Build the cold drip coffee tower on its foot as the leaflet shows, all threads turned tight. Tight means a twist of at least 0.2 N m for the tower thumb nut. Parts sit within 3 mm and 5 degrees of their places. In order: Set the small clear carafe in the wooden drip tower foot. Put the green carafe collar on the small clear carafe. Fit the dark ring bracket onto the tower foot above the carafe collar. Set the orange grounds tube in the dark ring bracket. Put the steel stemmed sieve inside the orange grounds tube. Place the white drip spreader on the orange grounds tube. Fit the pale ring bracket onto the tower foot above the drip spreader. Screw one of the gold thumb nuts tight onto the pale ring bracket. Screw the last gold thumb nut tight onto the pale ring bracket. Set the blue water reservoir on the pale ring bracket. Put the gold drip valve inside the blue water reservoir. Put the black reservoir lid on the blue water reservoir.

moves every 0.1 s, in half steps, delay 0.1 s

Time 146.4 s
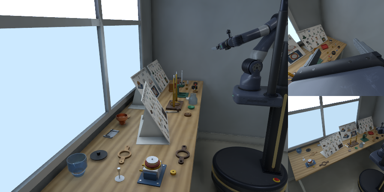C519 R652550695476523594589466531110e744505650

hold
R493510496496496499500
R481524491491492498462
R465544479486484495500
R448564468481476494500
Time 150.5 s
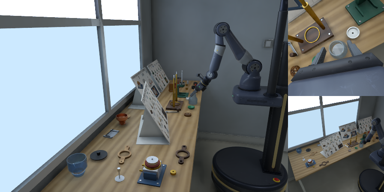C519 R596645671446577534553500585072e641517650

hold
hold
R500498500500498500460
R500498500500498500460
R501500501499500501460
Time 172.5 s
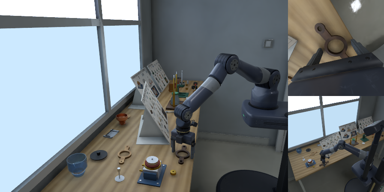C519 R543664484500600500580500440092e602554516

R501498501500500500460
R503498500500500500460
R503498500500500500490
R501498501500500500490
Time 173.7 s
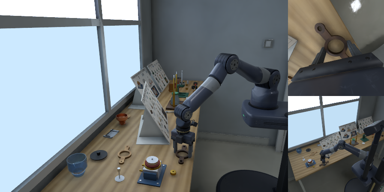C519 R543663484500600500580500440071e602553516

R501448501
R503454503
R501468501
R501482501
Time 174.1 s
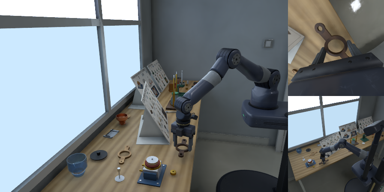C519 R543653484500600500580500440071e605547517

hold
hold
hold
B500498500
B502492500
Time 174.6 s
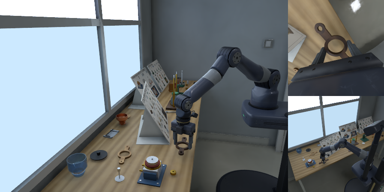C519 R543652484500600500580500440071e605546518

B504482500
B507473500
B509465500
B511457500
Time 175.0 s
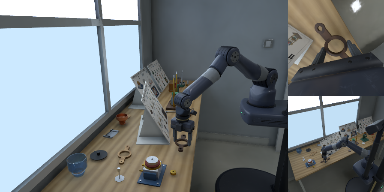C519 R543651496500600500580500440071e606546529

B512449500
B513444500
B514439500
B515436500
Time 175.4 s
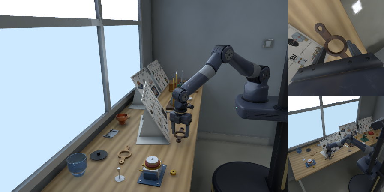C519 R545651520500600500580500440071e607546554

B516434500
B517433500
B516433500
B515436500
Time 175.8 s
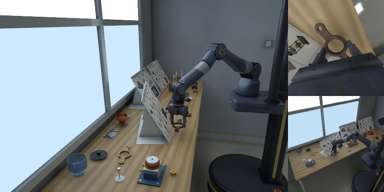C519 R547652547500600500580500440071e609546576

B514440500
B514444500
B512449500
B510456500
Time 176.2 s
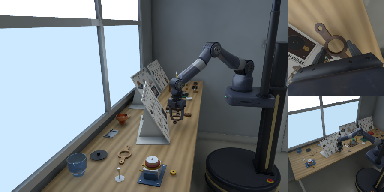C519 R549652576500600500580499440071e611546609

B509463500
B507472500
B505481500
B502490500
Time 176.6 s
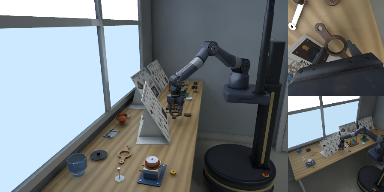C519 R550652588500600500580499440071e612546620

hold
hold
hold
hold
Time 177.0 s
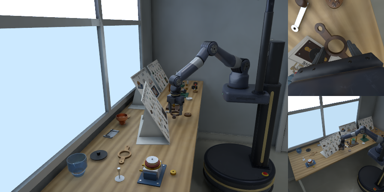C519 R550652589500600500580500440071e612546623

R503496503
R506484511
R511468523
R518446540
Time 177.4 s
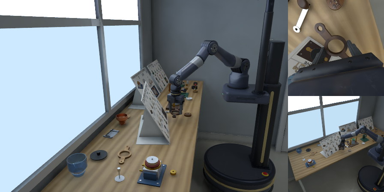C519 R551650591500600500580500440071e613545623

R523430550
R528418556
R528416559
R529414561
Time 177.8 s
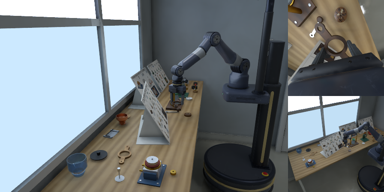C519 R556632604500600499580500440071e621527633

R528416562
R529414563
R529416561
R529416561
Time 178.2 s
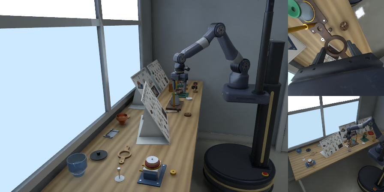C519 R561616615500600499580500440071e629517640

R526416561
R525416562
R525416565
R517424574500502500500
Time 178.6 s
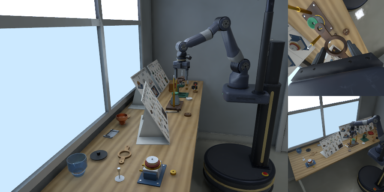C519 R566598628500600500580500440071e640507648

R505436585
R484462590
R467486591
R460508582
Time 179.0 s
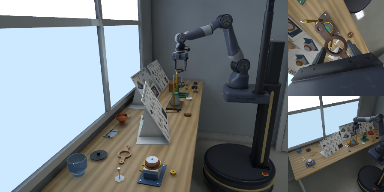C519 R564587649500600499580499440071e644504657

R461520565
R470518546
R480512528
R491506513
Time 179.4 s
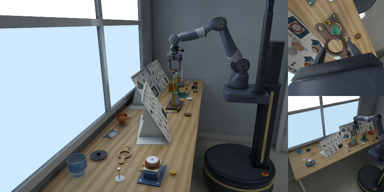C519 R556590660500600499580500440071e638508660

hold
hold
hold
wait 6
R511504499
